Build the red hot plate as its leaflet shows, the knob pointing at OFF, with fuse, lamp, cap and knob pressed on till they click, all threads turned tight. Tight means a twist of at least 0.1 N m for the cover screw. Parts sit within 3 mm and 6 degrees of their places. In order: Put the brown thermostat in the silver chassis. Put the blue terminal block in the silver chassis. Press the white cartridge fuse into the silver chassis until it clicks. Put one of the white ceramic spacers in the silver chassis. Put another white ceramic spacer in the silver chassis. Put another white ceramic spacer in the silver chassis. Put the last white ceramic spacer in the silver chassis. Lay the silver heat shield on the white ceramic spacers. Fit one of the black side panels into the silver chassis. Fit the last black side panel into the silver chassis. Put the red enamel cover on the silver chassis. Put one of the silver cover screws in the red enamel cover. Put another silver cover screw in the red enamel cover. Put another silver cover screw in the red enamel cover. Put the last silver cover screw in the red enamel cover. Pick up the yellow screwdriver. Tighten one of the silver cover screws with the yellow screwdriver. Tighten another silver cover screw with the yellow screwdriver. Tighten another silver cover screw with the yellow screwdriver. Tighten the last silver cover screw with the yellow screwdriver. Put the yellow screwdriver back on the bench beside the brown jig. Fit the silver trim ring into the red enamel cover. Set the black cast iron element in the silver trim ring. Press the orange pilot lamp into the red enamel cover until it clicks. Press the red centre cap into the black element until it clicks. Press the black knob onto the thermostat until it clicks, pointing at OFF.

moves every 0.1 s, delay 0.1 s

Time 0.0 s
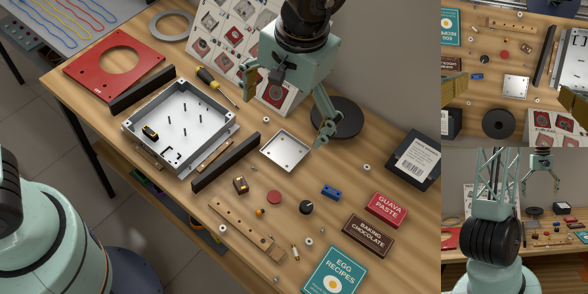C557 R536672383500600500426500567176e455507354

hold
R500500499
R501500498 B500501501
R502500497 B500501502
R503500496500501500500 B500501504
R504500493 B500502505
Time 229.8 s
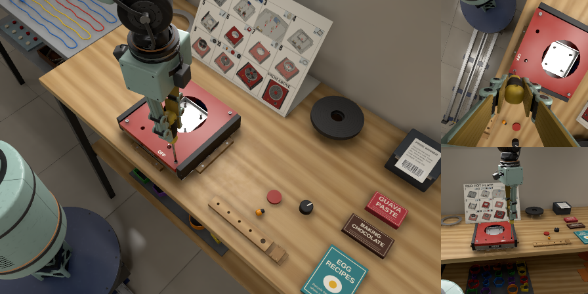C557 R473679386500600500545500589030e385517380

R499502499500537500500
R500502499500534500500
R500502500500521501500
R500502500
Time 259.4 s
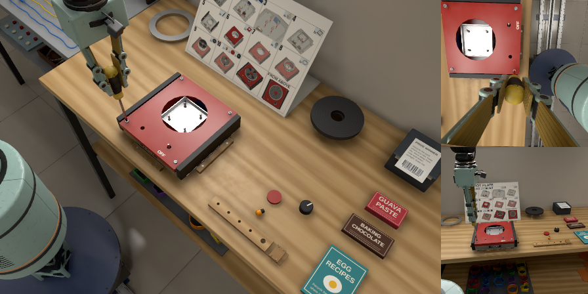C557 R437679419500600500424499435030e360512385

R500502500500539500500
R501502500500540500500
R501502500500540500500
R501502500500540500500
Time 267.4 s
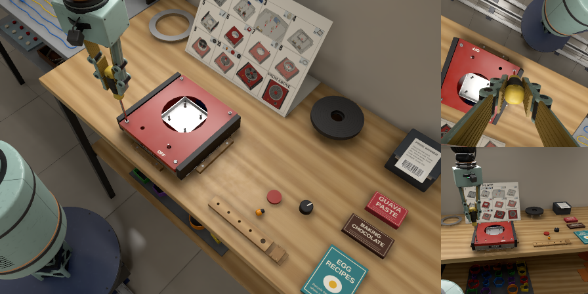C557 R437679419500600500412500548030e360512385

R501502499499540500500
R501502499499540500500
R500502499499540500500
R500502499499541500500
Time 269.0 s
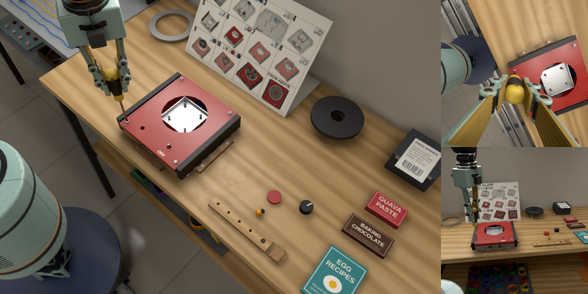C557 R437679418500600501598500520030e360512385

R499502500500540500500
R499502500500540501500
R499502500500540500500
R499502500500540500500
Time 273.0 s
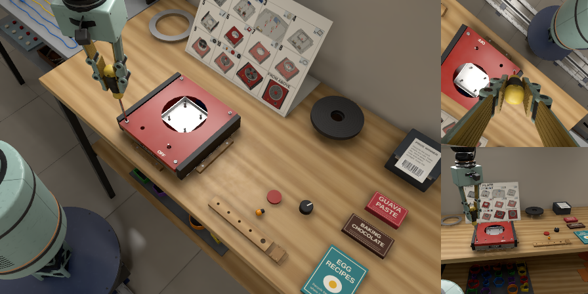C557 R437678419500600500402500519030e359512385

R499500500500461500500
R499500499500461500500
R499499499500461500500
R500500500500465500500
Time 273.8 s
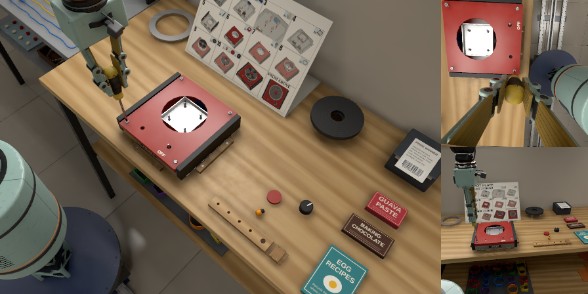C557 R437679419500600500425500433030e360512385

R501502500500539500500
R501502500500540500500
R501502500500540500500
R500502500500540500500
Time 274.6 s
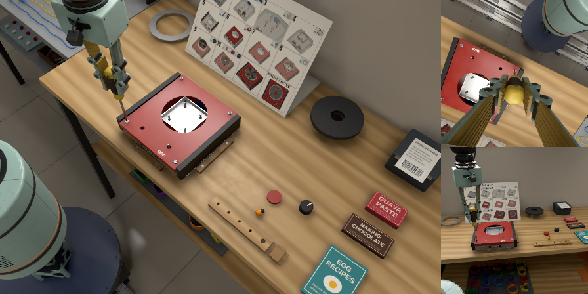C557 R437679419500600500409500542030e360512385

R501502499500540500500
R500502499500540500500
R500502499500540500500
R500502499500540500500
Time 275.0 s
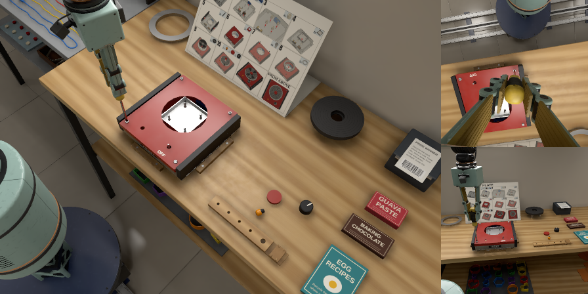C557 R437679419500600500456500590030e360512385

R500502499499540500500
R500502499499540500500
R500502499500540500500
R500502499500540500500
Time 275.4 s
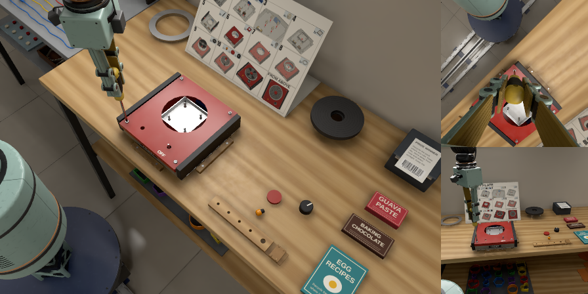C557 R437679419500600500515500599030e360512385

R500502499499540500500
R500502499499540500500
R500502499500540500500
R499502499500540500500
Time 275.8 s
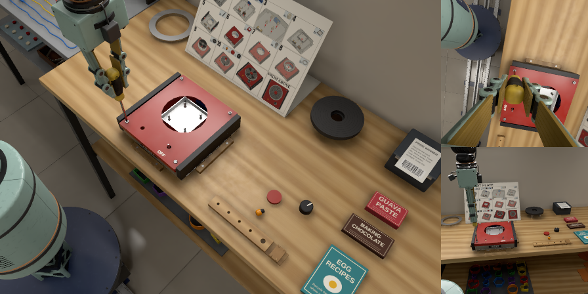C557 R437680419500600500563500577030e360512385

R499502499500540500500
R499502499500540500500
R500502500500540500500
R500502500499540500500
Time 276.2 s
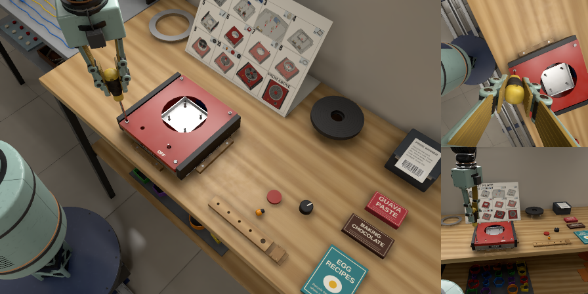C557 R437680418500600501596500527030e360512385

R499502500500540500500
R499502499500540500500
R499502500500540500500
R500502500500541500500
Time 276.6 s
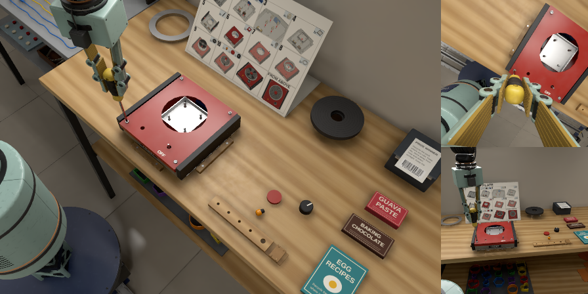C557 R437680418500600500595500468030e360512385

R499502500500540500500
R499502500500535500500
R500502500500520500500
hold
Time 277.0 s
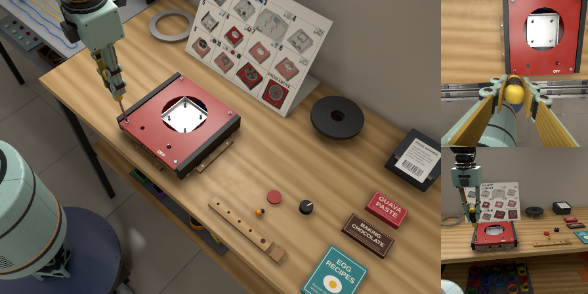C557 R436680419500600500559500419030e359512385

hold
hold
R500498500
R500496500500498500500
R500496500500483500500
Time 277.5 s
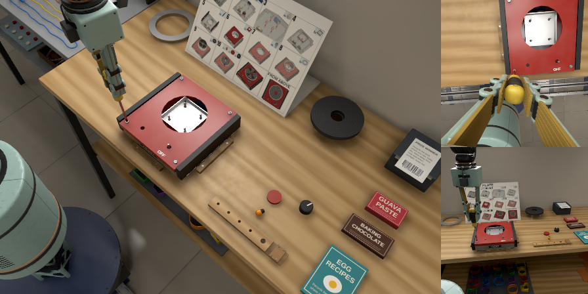C557 R437679418500600500557500418030e359512385

R500498499500468500500
R500500499500462500500
R501500500500461500500
R501500500500461500500
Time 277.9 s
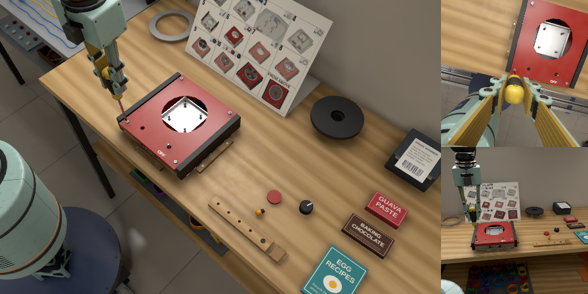C557 R436678418500600500581500441030e358512384

R501500500499461500500
R501500500500461500500
R501499500500461500500
R500499499500461500500
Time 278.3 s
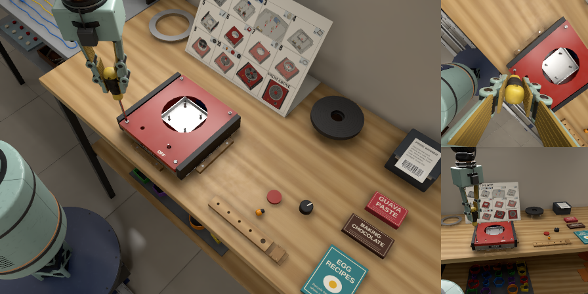C557 R437679418500600500600500505030e359512385

R500500500500461500500
R501500500500461500500
R501500501500461500500
R500500501500461500500
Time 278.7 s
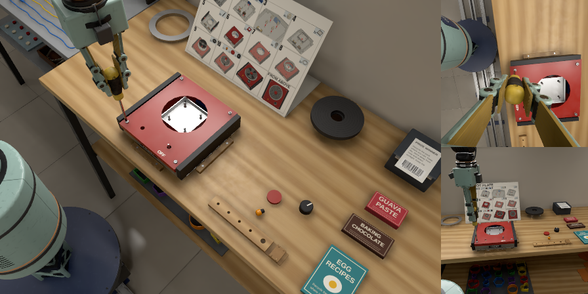C557 R437678418500600500579500561030e359512385

R500500501500461500500
R500499500500461500500
R501499500500460500500
R501500501500461500500
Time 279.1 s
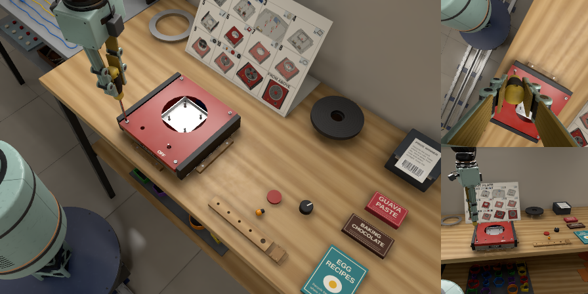C557 R437678419500600500530500595030e359512385

R500500501500461500500
R500500501500461500500
R500500500500461500500
R500500500500461500500
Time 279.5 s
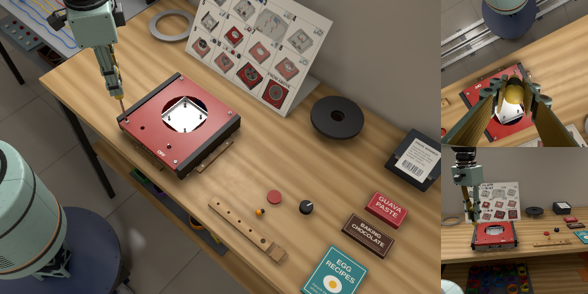C557 R437678419500600500470500596030e360512385

R499501500500468500500
R499504501500484500500
R500506500500504500500
R501503499500524500500
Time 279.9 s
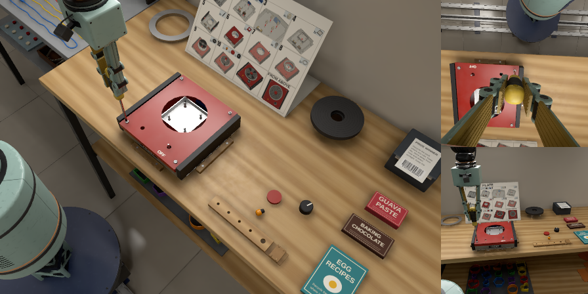C557 R437679419500600500433500574030e360512385

R500502499500537500500
R500502500499541500500
R500502499500541500500
R500502499500540500500
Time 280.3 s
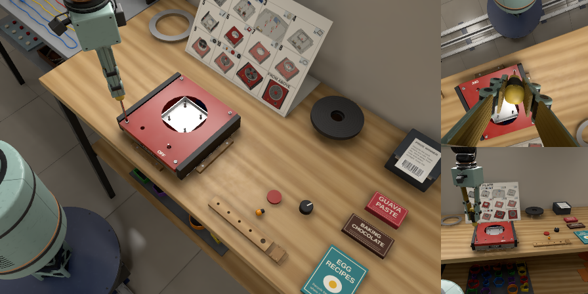C557 R437680419500600500473500596030e361512385

R500502499500527500500
R500502500499511500500
hold
hold
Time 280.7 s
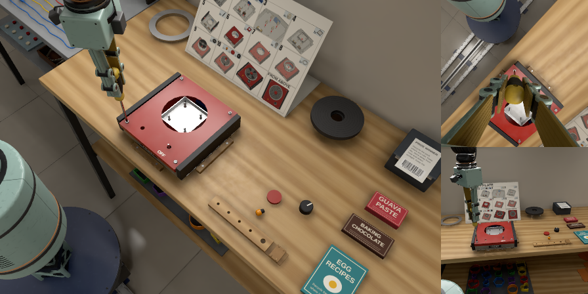C557 R437680419500600500512500599030e361512385

R500502499500516500500
R500502499500531500500
R500502499500536500500
R500502499499534500500
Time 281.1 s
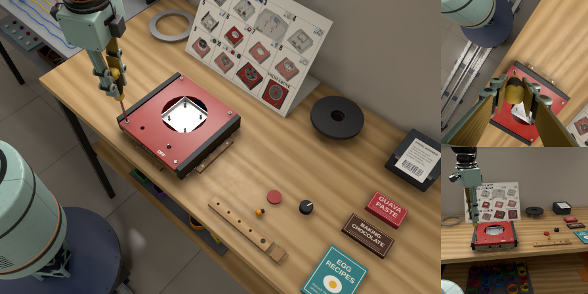C557 R437680419500600500535500594030e361512385

R500502499500522500500
hold
hold
hold
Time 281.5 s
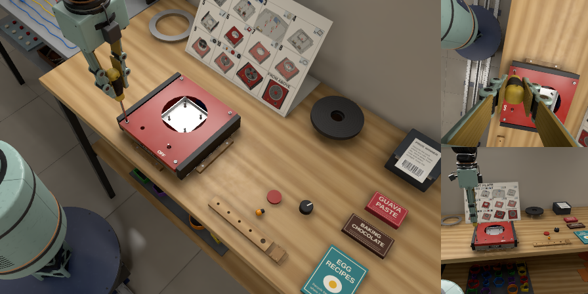C557 R437680418500600501563500578030e361512385

R499502500499516500500
R499502499499531500500
R499502499500536500500
R499502499500535500500
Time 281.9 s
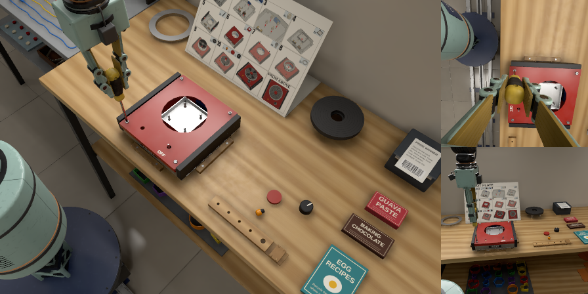C557 R437680419500600500579500561030e360512385

R499502500500522500500
R500502500
R500502499500501500500
hold
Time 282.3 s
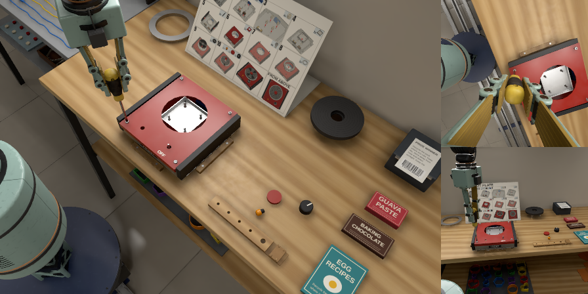C557 R437680418500600500595500533030e360512385

hold
R500502500499516500500
R499502500499531500500
R499502500500537500500
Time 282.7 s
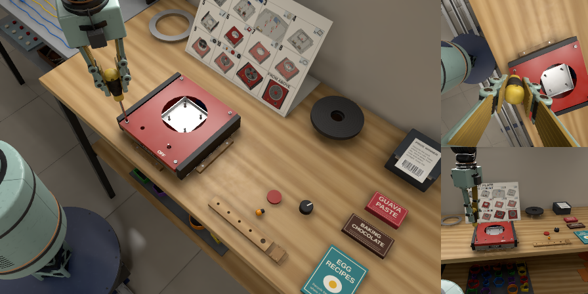C557 R437680418500600500597500523030e360512385

R499502499500535500500
R500502499500522500500
hold
hold
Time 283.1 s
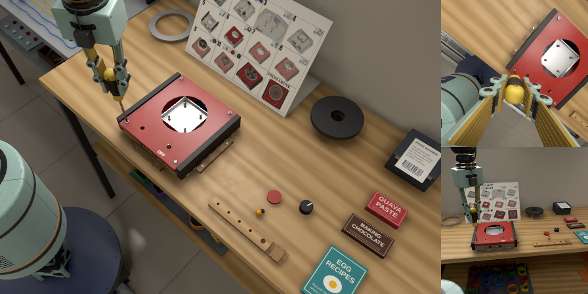C557 R437680418500600500598500479030e360512385

R500502500
R500502500500503500500
R499502500500510500500
R499502500500515500500
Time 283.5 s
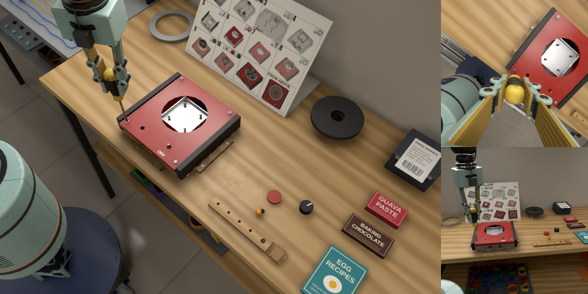C557 R437680418500600500598500478030e360512385

R499502500500511500500
R500502500500505500500
hold
hold
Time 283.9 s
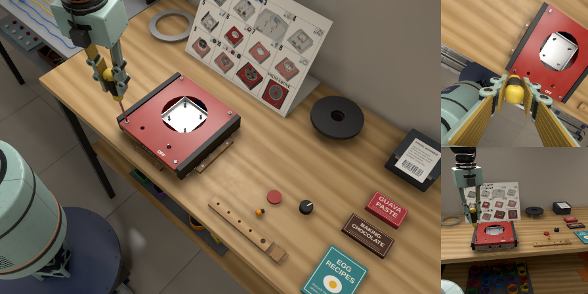C557 R437680418500600500594500466030e360512385

R500502499500497500500
R500501499500493500500
R500500500500495500500
R500497500
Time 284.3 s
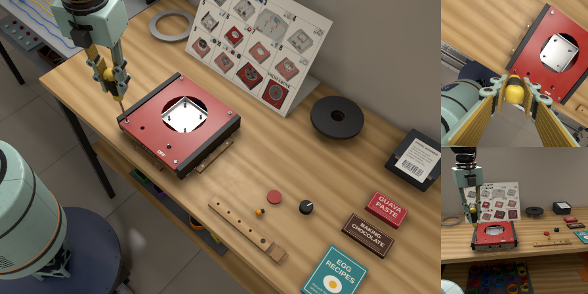C557 R437680418500600500596500470030e360512385

R500493500
R500490500500499500500
R500493500
hold
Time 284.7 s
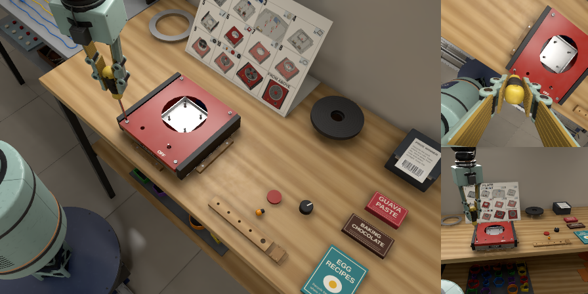C557 R437677418500600500596500472030e358512384

hold
hold
R502496502500492500500
R504493505500482500500
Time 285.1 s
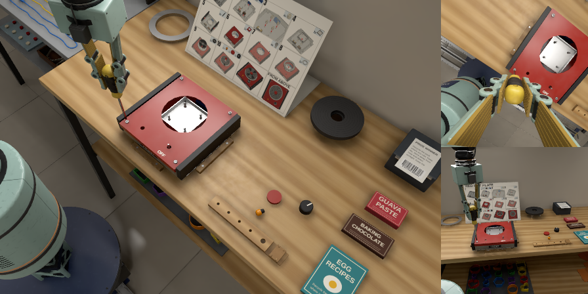C557 R437677418500600500596500473030e357512384

R507495508500472500500
R509499510500463500500
R510500511500459500500
R509500511501459500500
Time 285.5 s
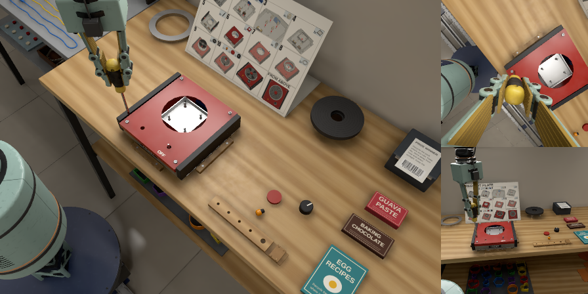C557 R440675421500600500599500513030e359512385

R509500511501459500500
R510500511501459500500
R510500511501459500500
R510500511501459499500
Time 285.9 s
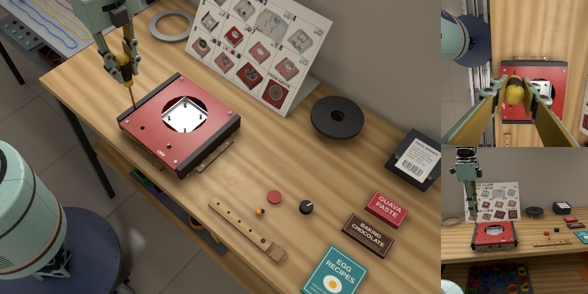C557 R444675426499600500572501570030e364513388

R510499511501459499500
R510500511500458499500
R510500511500459500500
R510500511501459500500
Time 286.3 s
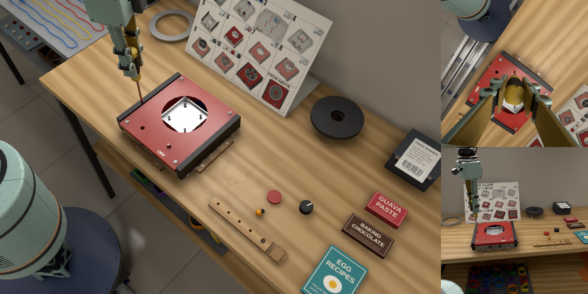C557 R448675431500600500516500599030e368513391

R509500510501459500500
R509500511501459499500
R510499511500459499500
R510499511500459499500
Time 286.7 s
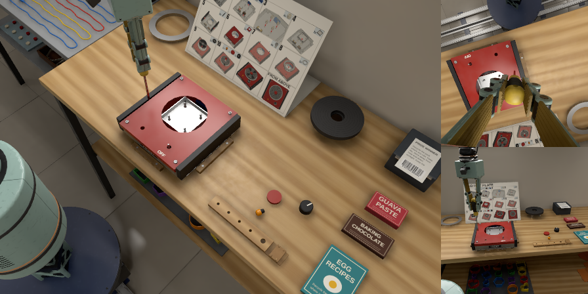C557 R453675436500600500454500589030e373515393

R510500511501459500500
R510500511501459500500
R510501511501459500500
R509500511500458499500
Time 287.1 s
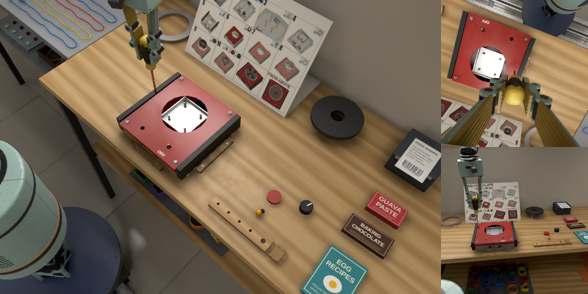C557 R456675440500600500414500551030e377516396

R509500510500459499500
R509500511501459500500
R510500511501458500500
R510499511501459500500
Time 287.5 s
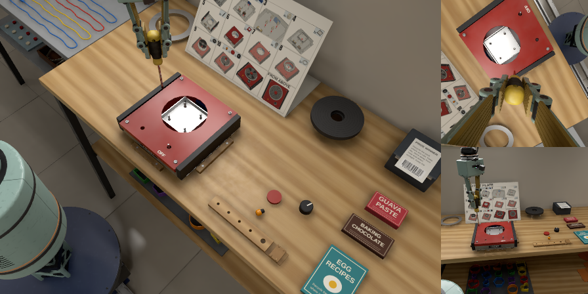C557 R461675445500600499401500489030e381517400

R510499511501459499500
R510500511500458499500
R510501511500459499500
R510500511501459499500
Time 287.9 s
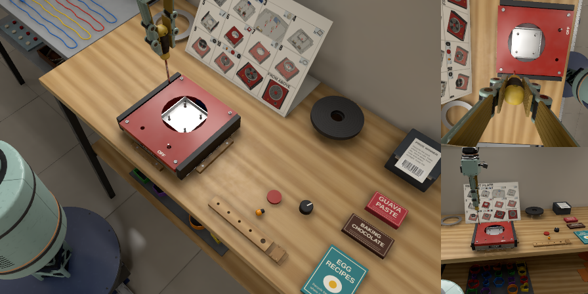C557 R465675449500600500427500432030e385519403

R509500510501460500500
R509500510501461500500
R510500511500460500500
R509500510500462499500
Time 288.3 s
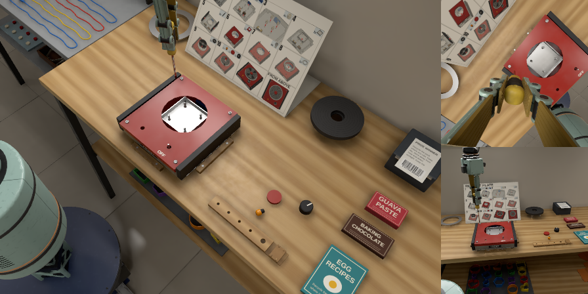C557 R470675455500600500488500401030e389520405

R507503508501472499500
R504506504501483500500
R502506502501492500500
hold
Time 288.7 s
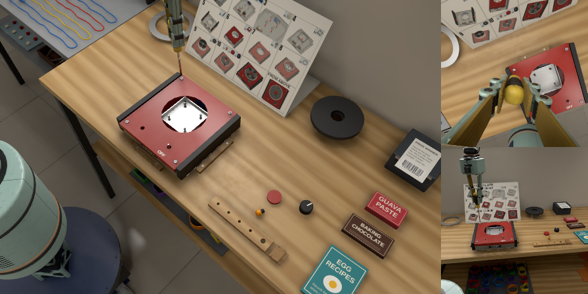C557 R473676458500600500530500405030e392522408

R499499500500500499500
hold
hold
R500501500
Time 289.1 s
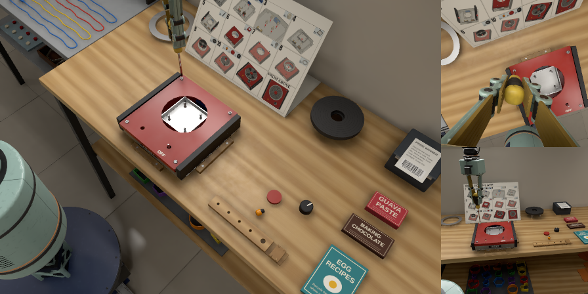C557 R473677458500600500534500406030e392522408

R499502499
R499502499500499500500
R500502500
R501503501
